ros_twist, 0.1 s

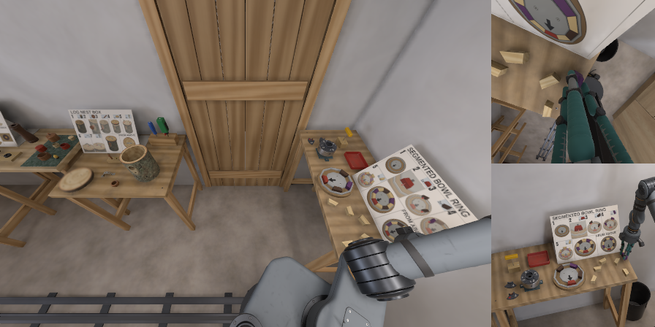R 454 -176 35, 12 10 -99, 19 -98 -7, 32. Base. Camera 3 212 821, 52 35 -78, 57 -82 0

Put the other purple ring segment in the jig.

twist: {linear: {x: 0.033, y: 0.033, z: 0.172}, angular: {x: 0.00, y: 0.00, z: 0.00}}
gripper: {position: 0.023}
cmd_vel: {linear: {x: 0.000, y: 0.000}, angular: {z: 0.00}}
